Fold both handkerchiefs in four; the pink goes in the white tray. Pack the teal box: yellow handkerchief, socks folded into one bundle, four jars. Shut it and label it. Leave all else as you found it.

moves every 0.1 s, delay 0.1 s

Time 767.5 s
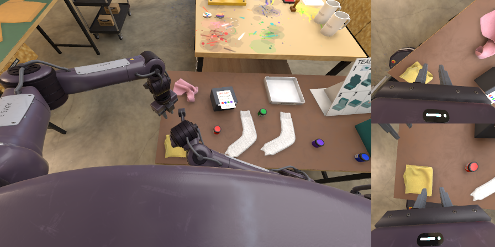C563 R504655309505596526597489522032e579616256 L480658344505600501565496576029e416568308

R515493505502495500500 L501494513502482501500e509492506
R515493505502495499503 L501494514502482501500e510493506
R515493504502494499500 L500494513502482501500e509495505
R515492504502494499500 L500493513502481501500e511495506
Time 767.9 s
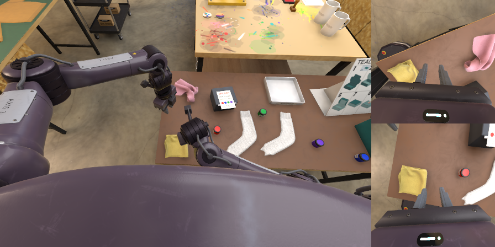C563 R511652312503596529595488530032e583615253 L480655351503600505542494591029e419565310

R515492505502495499500e505502484 L500493513501482501500e512494506
R513493504502495499500e503503482 L500495514501482501500e512492506
R511494503501495499500 L501497514502482499500e510493505
R507496502501497499500 L501498510502486498500e505498502
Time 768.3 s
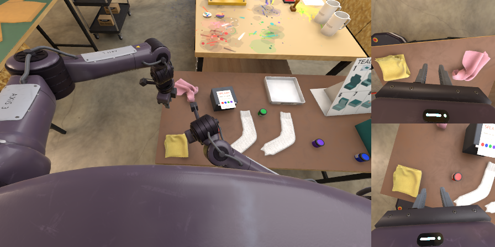C563 R516649314502595531592486537035e586615246 L481653357501600507514493599029e423561312

Re498502494 L500499504
hold
R500499499500499500500e495503492 L500499501500498500500
R504497501501497499500e497501492 L501498506500491498500
